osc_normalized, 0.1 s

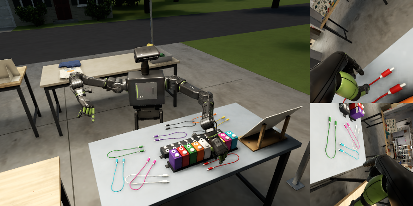R 449 -377 242, 42 -24 -87, 50 87 0, 72, tips 15 -12 123, 15 106 124, 6 43 74, -10 40 66, -21 39 60. L 678 394 58, -5 16 -99, -94 -35 0, 13, tips 15 -27 124, 15 -66 125, 6 -44 74, -10 -40 66, -21 -39 60. Base. Camera 1542 29 935, -87 2 -49, 4 100 -4

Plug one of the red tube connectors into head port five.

[0.000, 0.000, 0.000, 0.000, 0.000, 0.000, -0.49, 0.000, 0.000, 0.000, 0.000, 0.000, 0.000, 0.000, 0.000, 0.000, 0.000, 0.000, 0.000, 0.000, 0.000, 0.000, 0.019, -0.051, -0.033, -0.023, -0.019, 0.014, 0.74, 0.000, 0.000, 0.000, 0.000, 0.000, 0.000, 0.000, 0.000, 0.000, 0.000, 0.000, 0.000, 0.000, 0.000, 0.000, 0.000, 0.000, 0.000]
